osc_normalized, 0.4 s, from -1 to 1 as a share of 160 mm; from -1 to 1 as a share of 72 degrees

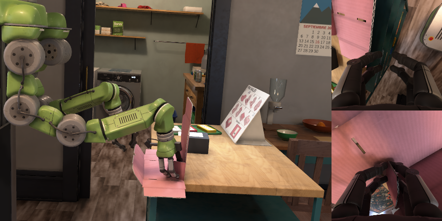R 577 -92 869, 24 17 -96, 42 87 26, 0, tips 18 -3 145, 18 9 148, -18 9 147, -18 -4 143. L 394 180 891, 36 8 -93, -91 -21 -37, 20, tips 18 19 145, 18 -17 145, -18 -18 145, -18 16 145. Base. Camera 459 -1463 1364, 5 98 -18, 100 -4 6

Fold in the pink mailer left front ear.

[0.000, 0.000, 0.000, 0.000, 0.000, 0.000, 1.00, 0.000, 0.000, 0.000, 0.000, 0.000, 0.000, 0.000, 0.000, 0.000, 0.000, 0.000, 0.000, 0.349, 0.006, -0.001, -0.001, 0.019, -0.201, 0.53, 0.000, 0.000, 0.000, 0.000, -0.008, 0.002, 0.000, 0.000, 0.000, 0.000, 0.000, 0.000, 0.000, 0.000, 0.000]
